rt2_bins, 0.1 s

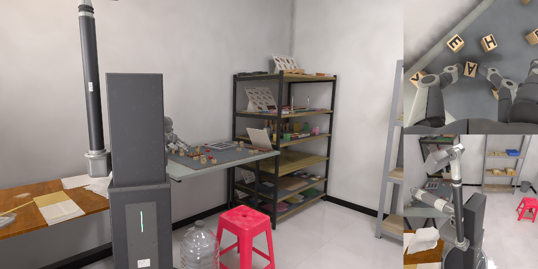R 908 -226 40, 47 -24 -85, -39 -92 5, 33, tips 0 -29 176, 30 125 157, 0 27 178, -30 125 157. Base. Camera -1024 -47 491, 96 -21 -17, -21 -98 -1

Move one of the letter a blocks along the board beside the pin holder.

0 128 128 128 128 128 128 208 128 131 128 128 128 128 128 124 128 128 128 128 128 128 128
